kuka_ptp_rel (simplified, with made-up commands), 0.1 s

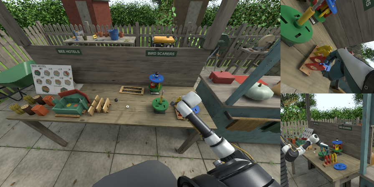R joints -2 45 114 9 -84 28, 407 -490 137, -13 -35 -93, 94 -34 0, 23, tips 15 28 124, 24 66 125, 6 65 126, -10 40 66, -21 39 60. Torso joints 381. Base. Camera 79 -30 689, 70 -22 -68, -30 -95 0

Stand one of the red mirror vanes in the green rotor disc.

PTP_REL {A1 -0.08, A2 -0.74, A3 -0.63, A4 -0.66, A5 0.65, A6 -0.32}
GRIP(14.8)
SET_thumb({thumb_x 0.0, thumb_y 1.5, thumb_z 0.0})
SET_index({index_x 0.0, index_y -2.7, index_z 0.0})
SET_middle({middle_x 0.0, middle_y -3.2, middle_z 0.0})
